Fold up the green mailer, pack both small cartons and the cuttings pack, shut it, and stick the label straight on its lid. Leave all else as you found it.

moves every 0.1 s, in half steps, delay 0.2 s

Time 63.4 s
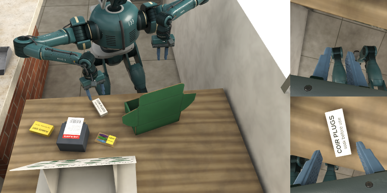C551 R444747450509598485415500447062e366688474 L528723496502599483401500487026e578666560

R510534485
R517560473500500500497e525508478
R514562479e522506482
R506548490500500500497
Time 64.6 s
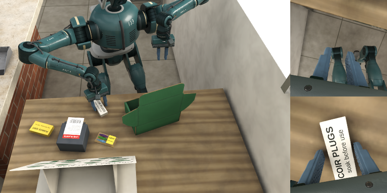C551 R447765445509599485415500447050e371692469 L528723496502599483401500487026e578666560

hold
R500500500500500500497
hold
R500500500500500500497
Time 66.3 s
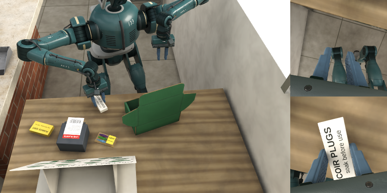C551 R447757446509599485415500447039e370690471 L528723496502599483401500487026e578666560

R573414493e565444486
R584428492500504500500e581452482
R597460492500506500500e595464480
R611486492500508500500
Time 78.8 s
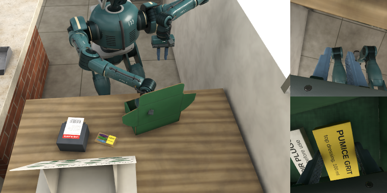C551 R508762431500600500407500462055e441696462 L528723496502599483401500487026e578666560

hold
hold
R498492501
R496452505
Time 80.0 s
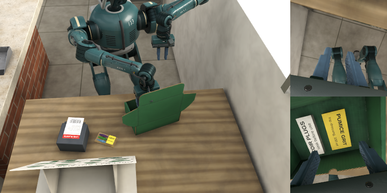C551 R507740433500600500407500462071e438685464 L528723496502599483401500487026e578666560

hold
R500500500
R477498491500494500500
R436496473500482500500
R407494461500476500503
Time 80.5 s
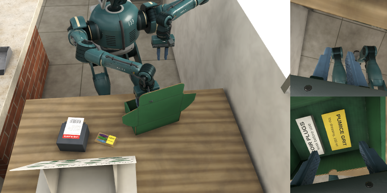C551 R505741433500600500408500460071e437685464 L529723496502599483401500487026e578666560

R399492458500474500500e413494485
R401492457500472500500e418494491
R402492459500474500500e422500493
R402494454500472500504e428506497
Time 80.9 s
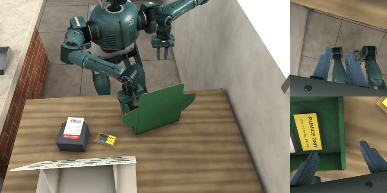C551 R484739423500600500418500443074e418684460 L528723496502599483401500487026e578666560

R405494448500468500500e441508499
R417498437500460500500e464514496
R436500421500448500500e499518494
R457524423498444501500
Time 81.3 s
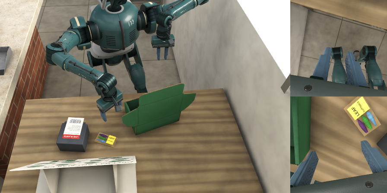C551 R463738412501600500435501424078e405686459 L528722496502599483401500487026e578666560

R479556448498452501500
R492558472498466501500
R497530490
hold
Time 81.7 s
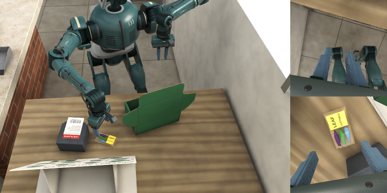C551 R456747400500600500465500406078e408693457 L528723496502599483401500487026e578666560

R500500500500500500500
hold
hold
R512536496500498500497
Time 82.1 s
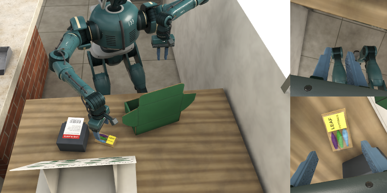C551 R456748399500600500467500406078e408694457 L528723496502599483401500487026e578666560

R519568493
R515566494500498500497
R508546498
R502538499500500500497
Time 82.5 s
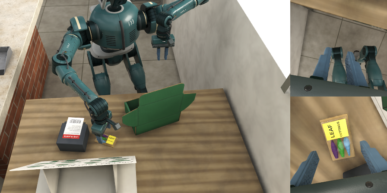C551 R459758398500600500468500405072e411699456 L528723496502599483401500487026e578666560

R500536500e502510499
R500522500
hold
hold
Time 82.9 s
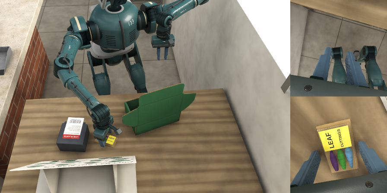C551 R459765398500600500468500405069e411702455 L528722496502599483401500487026e578666560

R500500500500500500497
hold
R500500500500500500497
hold
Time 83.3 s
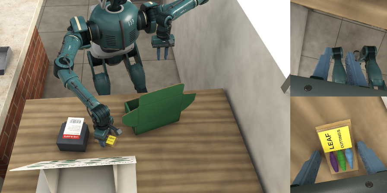C551 R459766398500600500468500405066e411702455 L528723496502599483401500487026e578666560

R500500500500500500497
hold
R500500500500500500497
hold
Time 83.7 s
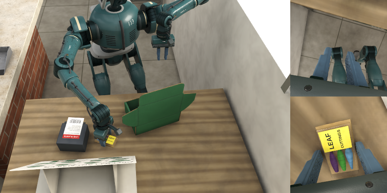C551 R459766398500600500468500405060e411702455 L528723496502599483401500487026e578666560

R500500500500500500497
hold
R500500500500500500497
hold
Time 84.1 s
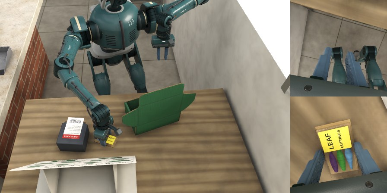C551 R459766398500600500468500405054e411702455 L528723496502599483401500487026e578666560

R500500500500500500497
hold
R500494500
R500468500
R500442500
R500456500
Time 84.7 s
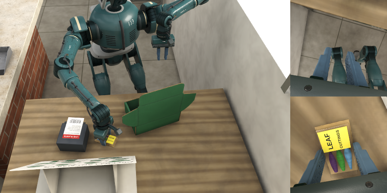C551 R459764398500600500468500405051e411701455 L528723496502599483401500487026e578666560

R500486500
hold
hold
R502450512
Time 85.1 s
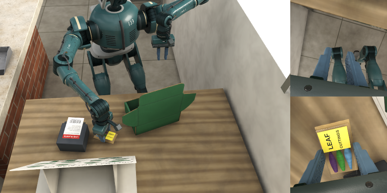C551 R459757398500600500468500405051e411699456 L528723496502599483401500487026e578666560

R503406528e484446513
R507406553
R516434570500504500500
R545466573500520500500
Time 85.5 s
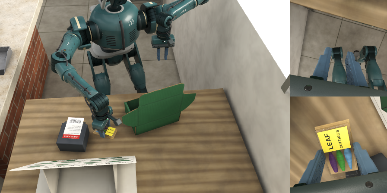C551 R460744403500600500468500405051e407690458 L528723496502599483401500487026e578666560

R575490569501538502500
R596502558503548501500e560486503
R605502546502556499500e580486506
R607500541500558500500e588494508
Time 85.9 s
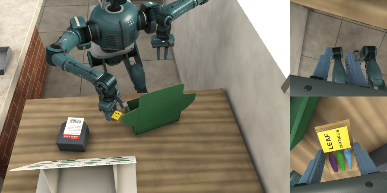C551 R472738418500600500450500413051e412685459 L528723496502599483401500487026e578666560

R607504541500558500500e591498514
R604512540502556499500e592506517
R595526534502552499500e587514520
R564562519500534500500
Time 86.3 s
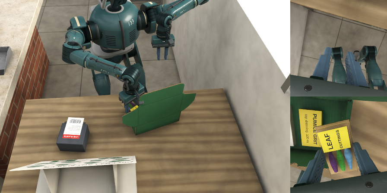C551 R496738427500600500418500443051e432685462 L528722496502599483401500487026e578666560

R529590503500514500500
R507576496499504498500
R503544496
R500530500
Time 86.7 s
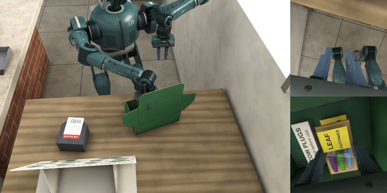C551 R508753431499600501408500462051e440693463 L528723496502599483401500487026e578666560

R500528500500500500520
R499518498
hold
hold
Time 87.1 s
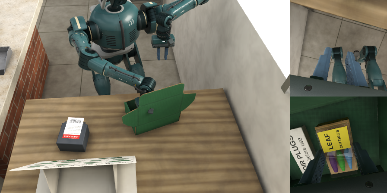C551 R508760431500600500407500462059e440695462 L528723496502599483401500487026e578666560

R498492501
R497462506
R497430511e493458508
R495416512e493452513
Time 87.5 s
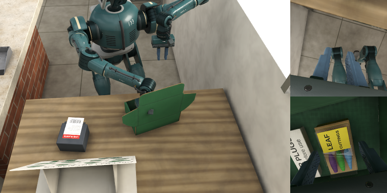C551 R508758431500600500407500462071e440694462 L528723496502599483401500487026e578666560

R495420512e495460512
R497452506
R499484503
hold
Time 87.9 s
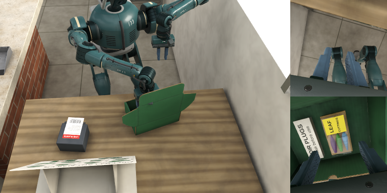C551 R507741433500600500407500462071e438685464 L528723496502599483401500487026e578666560

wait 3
R499502498
hold
R500502500
hold
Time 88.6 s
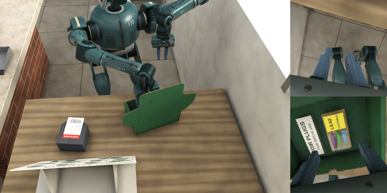C551 R507741433500600500407500462071e438685464 L528723496502599483401500487026e578666560

hold
hold
R460480492490488494497 L529496469493506499508
R423460486482478487500 L560492437484510499515
R408452485480474483494e363458493 L568492428482512500500e520526503
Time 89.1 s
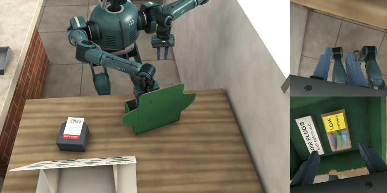C551 R504740433501600497409500459070e433683463 L531722493502598481401500489032e579668560

R409454486478474484493e369468503 L568492428482512500508e514522502
R412454487478474484500e371484513 L570490427481512499500e514524497
R413456485478474484496e376498517 L568490426481514499506e512524494
R416454478477468483500e381512522 L562488425480520501500e511524490
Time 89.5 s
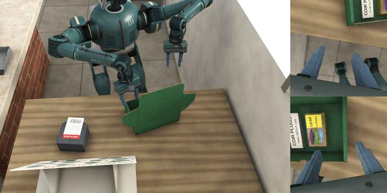C551 R483729429516597482419503441061e403677464 L546720477500595468400499498049e583673560

R425454469478460480500e390528523 L556486421479528504500e510528484
R456462451483452477500e427540511 L546482420480542506500e508532471
R491474435487442475500e469546493 L536480418479552507500e504534460
R515484425489436474500e507546478 L530480419478558509500e496534445
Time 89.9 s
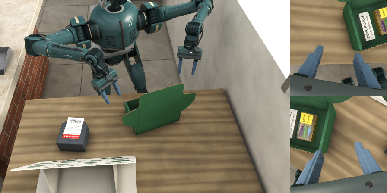C551 R468719422538589475441503419057e380682468 L559717460488589456402497521055e585680556

R525488426490436476500e538542469 L525478424481560510500e485532433
R527488434491444478500e555534467 L521480433483554507500
R522490443493452481500e566526470 L518484443485546506500
R516492453493458483500e570520475 L514484454485538506500
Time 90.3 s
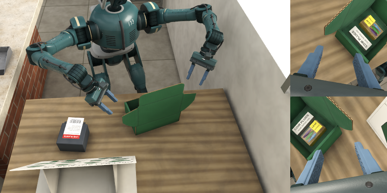C551 R473716406562579493484504401057e387691462 L565712444462581455420497560055e582686541

R510496472494476489500 L509492475490522503500
L505498493
hold
hold
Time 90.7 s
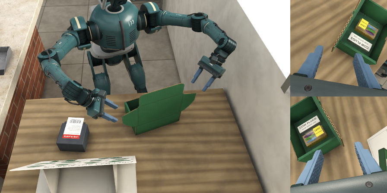C551 R475715400568573504504501400057e397694458 L567711438452577458433499574055e576689531

hold
L500500500500500500500
L500498500
L501498497
hold
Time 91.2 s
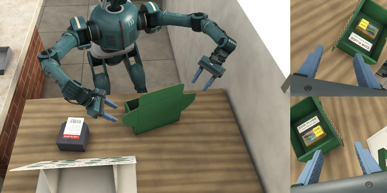C551 R475715400568573503504501400057e396694458 L567710438452577457433499574055e576689531

hold
R502502499500500500485 L500504500500500500487
R512514501 L492514493
R526526502500500500472 L481526485500500500476
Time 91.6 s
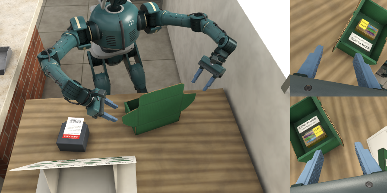C551 R475715400568573503504501400057e397694458 L567710438452577458433499574055e576689531

R530532502 L476534481
R530532500500500500483 L476534481500500500486
R530530500 L477532483
R526528502500500500480 L480530483500500500480
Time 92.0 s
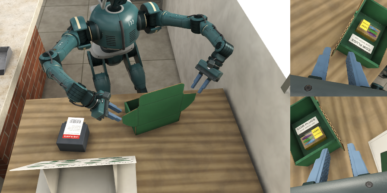C551 R480721400568573503504501400024e399697457 L563716434452577458433499574023e576692529

R516518501 L488520490
hold
hold
R499504503500502500500 L501504502500496500500
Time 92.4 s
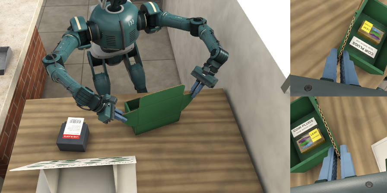C551 R485725401568573503504501400003e401699457 L559721432452577458433499574003e575694527

R496504522500514500500 L490504516500484500500
R495504546501528502500 L479504529500468500500e541478566
R499504550501542502500e429474524 L475504529502456499500
R506504542503550501500e451462523 L475504522503450501500
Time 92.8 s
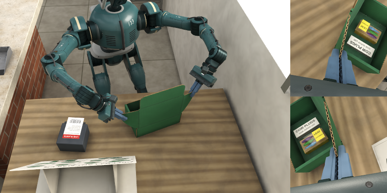C551 R484725403568573497496500400002e392698459 L558721434456577453427500569002e580691535

R511504535503552501500e474456520 L476504515503448501500
R512504532504552503500e493452517 L474504511503446501500
R517504532504552503500e512448514 L475504508503446501500
R519506528504552503500e530448509 L476506506503448501500
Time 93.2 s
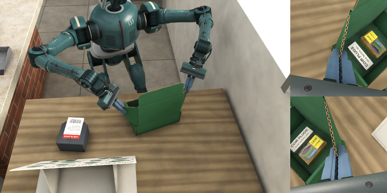C551 R485725411562573470458499409002e384688464 L553721438478576439406501535002e582682544

R523506526504552500500e546452505 L477506503503448501500
R524506524504552500500e558456503 L478506500503446501500
R527506522505552502500e571460501 L477506499503446501500
R526508520504552500500e578466502 L478508498500446500500e446470461
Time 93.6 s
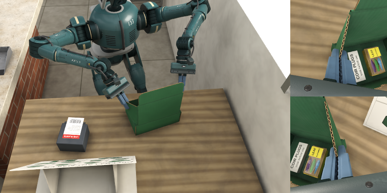C551 R488725416545572447424499435002e393677466 L547721439504576435400500494002e573669542

R521516523493544495500 L478514505489454497500e465490467
R512524528480534488500 L479520516476464492500e478494480
R502534530468520483500 L484530526465480489500e500506491
R492540529461506482500 L487536532458494484500e518526491
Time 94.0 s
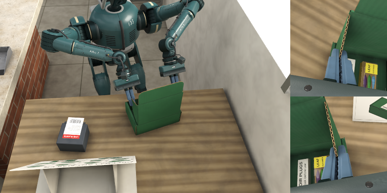C551 R492726421525566429406500467002e407671467 L542722440530570435409500458002e564664536

R489546526456500480500 L490542532454500481500e518542479
R489548522456498480500e530554471 L490544528453502479500e523568466
R490548515455492483500e521586462 L492544524454508477500e533596460
R489546510457490486500e506602461 L495540521458510477500e535606468
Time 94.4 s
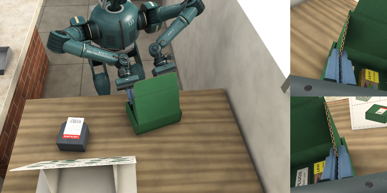C551 R491734427529533410404503471002e413678463 L539729447541539418411496454002e568674531

R491530509473492492500e500570478 L495524512476508485500e521570484
Re496526493 L497506504493504495500
hold
hold
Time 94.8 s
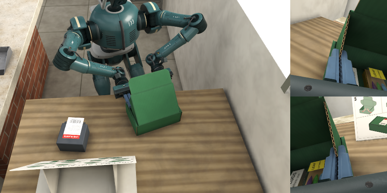C551 R489741429535506407406502465002e414692457 L538736450540512409409498459002e573689527

L498500501500500500518
L496498509504500503500e511512508
L485494532526500511500e525498530
L479488559550502517514e523466549
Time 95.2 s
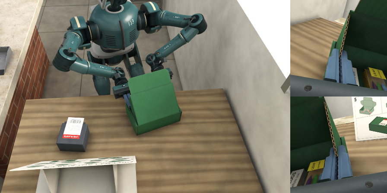C551 R489741429536506407407502465002e414692457 L538736451540513409409498459007e574690528

L478474566560512507500e520436569
L487458561563524492510
L495444555563538478500
L500434547561548470510
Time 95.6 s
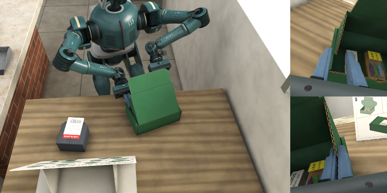C551 R489741429536506407407502464002e414692457 L534732463533547418406507466030e578678542

L505428545558550468500
L505426540558552468511
L502432512557554470500
L498440474553556477511
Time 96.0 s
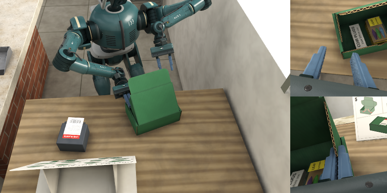C551 R489741429536506407407502464002e414692457 L534717474521574437407535509049e579668557

L493454434545556483500
L489464406537554489509
L492472403531548490500
L493474409528544492500e425504408
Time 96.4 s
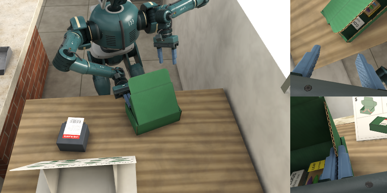C551 R489741429536506407407502464002e414692457 L533704465513591461427535559069e570666542

L491480419524540494507e417506415
L484492427521536493500
L478508441517530493500
L473532474510516497500
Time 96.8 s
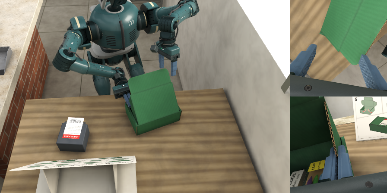C551 R489741429536506407407502464002e414692457 L531699446506597478453522585080e551668522

L471550504504504498500
L479546520502500499500
L487538523
L493538522
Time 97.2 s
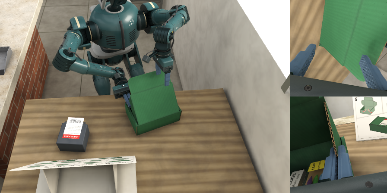C551 R489741429536506407407502464002e414692457 L524707443506599485463516591080e549672518

L495542516e523504510
L497546511e520508508
L500546504497500499500e518510504
L504546495495500498500
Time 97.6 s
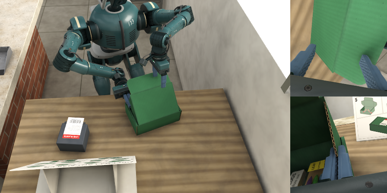C551 R489741429536505407407502464002e415692457 L522714447506599485462516591080e554673520

L507546487494500497500
L510542477494500497500
L514536470494500497489
L517530464488500495500
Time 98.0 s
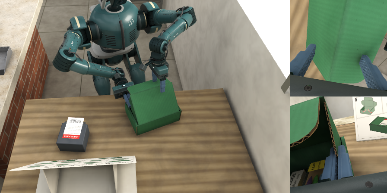C551 R489741429536505407407502464002e414692457 L523723445507598482463520591080e556676519

L516522462486500494500
L510514477488500495500
L504508491495500498493
L500504500500500500500
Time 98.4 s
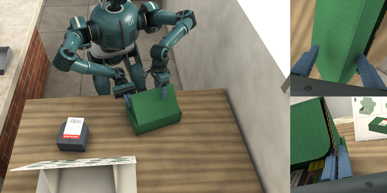C551 R489741429535506407406501465002e415692457 L526728439510596475464527589069e556678518

L500502504503498501492
L497504508503498501500
L499502507503500501500
hold
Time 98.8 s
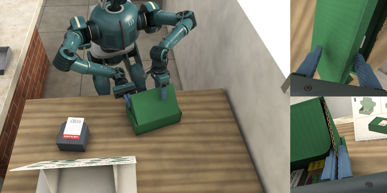C551 R489741429535506406406501465002e415692457 L525729440510597476463526589055e557679518

L502502499
hold
hold
R501502506504498498518
R498502513506498499500e482512496
